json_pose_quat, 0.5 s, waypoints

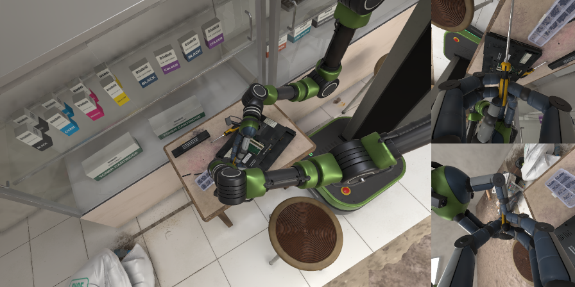R 617 -110 860, 75 43 -50, -12 -65 -75, 4, tips 0 -10 145, 12 14 146, -12 8 147. L 636 -102 835, -43 -25 -87, 51 -86 0, 9, tips 0 14 128, 12 -12 130, -12 -12 130. Camera 734 207 1608, -10 -48 -87, -84 51 -18
{"right": {"position": [0.617, -0.110, 0.860], "rotation": [0.354, -0.836, 0.224, -0.354], "gripper": 0.004, "thumb": [0.000, -0.010, 0.145], "index": [0.012, 0.014, 0.146], "middle": [-0.012, 0.008, 0.147]}, "left": {"position": [0.636, -0.102, 0.835], "rotation": [0.069, 0.932, 0.252, -0.250], "gripper": 0.009, "thumb": [0.000, 0.014, 0.128], "index": [0.012, -0.012, 0.130], "middle": [-0.012, -0.012, 0.130]}}

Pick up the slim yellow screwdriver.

{"right": {"gripper": 0.000, "thumb": [0.000, -0.003, 0.142], "index": [0.012, 0.007, 0.144], "middle": [-0.012, 0.003, 0.145]}, "left": {"position": [0.636, -0.101, 0.835], "rotation": [0.069, 0.932, 0.252, -0.251], "gripper": 0.021, "thumb": [0.000, 0.022, 0.128], "index": [0.012, -0.020, 0.130], "middle": [-0.012, -0.020, 0.130]}}
